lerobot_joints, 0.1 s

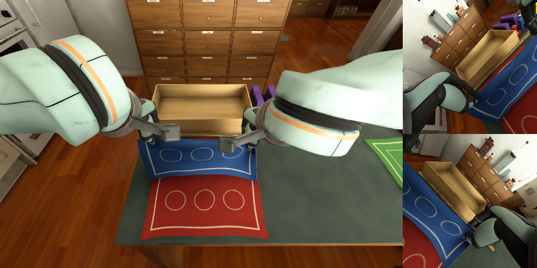R joints 141 64 -104 132 -130 83 -103, 494 -92 114, 0 0 -100, 100 0 0, 0, tips 10 37 102, 16 49 105, 2 50 105. L joints 104 60 -56 131 113 -126 134, 492 96 133, -1 0 -100, -100 0 1, 0, tips 14 -38 102, 19 -47 105, 2 -44 103. Torso joints 94. Base. Head 0 28. Camera 266 0 403, 67 0 -75, 0 -100 0
{"right_j1.pos": 141.1, "right_j2.pos": 64.2, "right_j3.pos": -103.6, "right_j4.pos": 131.8, "right_j5.pos": -130.1, "right_j6.pos": 83.1, "right_j7.pos": -102.6, "right_grip.pos": 0, "right_thumb_x.pos": 10.4, "right_thumb_y.pos": 36.6, "right_thumb_z.pos": 102.4, "right_index_x.pos": 15.8, "right_index_y.pos": 49.2, "right_index_z.pos": 104.7, "right_middle_x.pos": 2.0, "right_middle_y.pos": 49.8, "right_middle_z.pos": 104.9, "left_j1.pos": 104.1, "left_j2.pos": 60.2, "left_j3.pos": -56.2, "left_j4.pos": 130.6, "left_j5.pos": 113.1, "left_j6.pos": -125.7, "left_j7.pos": 133.7, "left_grip.pos": 0, "left_thumb_x.pos": 14.0, "left_thumb_y.pos": -37.7, "left_thumb_z.pos": 102.2, "left_index_x.pos": 18.7, "left_index_y.pos": -46.7, "left_index_z.pos": 104.7, "left_middle_x.pos": 2.4, "left_middle_y.pos": -44.0, "left_middle_z.pos": 103.3, "t1.pos": 94.3, "forward.pos": 0.0, "left.pos": 0.0, "turn_left.pos": 0.0, "pan.pos": 0.1, "tilt.pos": 28.0}

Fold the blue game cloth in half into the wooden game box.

{"right_j1.pos": 141.1, "right_j2.pos": 64.3, "right_j3.pos": -103.6, "right_j4.pos": 131.8, "right_j5.pos": -130.1, "right_j6.pos": 83.2, "right_j7.pos": -102.6, "right_grip.pos": 0, "right_thumb_x.pos": 17.1, "right_thumb_y.pos": 61.7, "right_thumb_z.pos": 88.0, "right_index_x.pos": 16.8, "right_index_y.pos": 30.4, "right_index_z.pos": 96.1, "right_middle_x.pos": 3.5, "right_middle_y.pos": 39.2, "right_middle_z.pos": 99.5, "left_j1.pos": 104.0, "left_j2.pos": 60.3, "left_j3.pos": -56.2, "left_j4.pos": 130.7, "left_j5.pos": 113.1, "left_j6.pos": -125.7, "left_j7.pos": 133.6, "left_grip.pos": 0, "left_thumb_x.pos": 17.2, "left_thumb_y.pos": -61.5, "left_thumb_z.pos": 87.9, "left_index_x.pos": 16.3, "left_index_y.pos": -27.1, "left_index_z.pos": 94.7, "left_middle_x.pos": 3.6, "left_middle_y.pos": -38.0, "left_middle_z.pos": 99.4, "t1.pos": 94.4, "forward.pos": -0.1, "left.pos": -0.1, "turn_left.pos": 0.0, "pan.pos": 0.1, "tilt.pos": 28.0}
